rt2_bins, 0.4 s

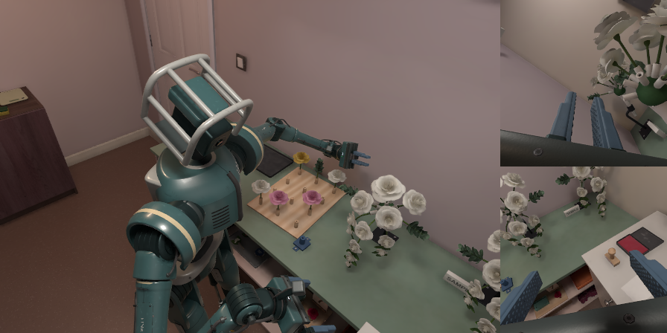R 439 -176 412, 63 59 -51, 68 -73 0, 110. L 460 556 347, 77 -55 32, 8 -41 -91, 20. Base. Camera 451 -627 1147, -31 73 -61, 92 40 2

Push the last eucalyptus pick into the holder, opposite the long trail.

0 128 128 128 128 128 128 0 77 144 107 70 122 172 208 128 128 128
